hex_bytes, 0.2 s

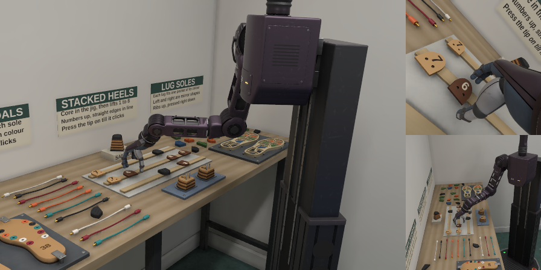R -227 561 1340, 0 100 -1, -85 1 52, 61, tips 12 2 104, 20 76 105, 5 76 106, -8 34 55, -18 33 50. Base. Camera 601, 2 30 95, 100 -5 0

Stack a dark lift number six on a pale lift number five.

84D8698237F580C9FC3CA800800800800800800800800800800800800800800800800800800
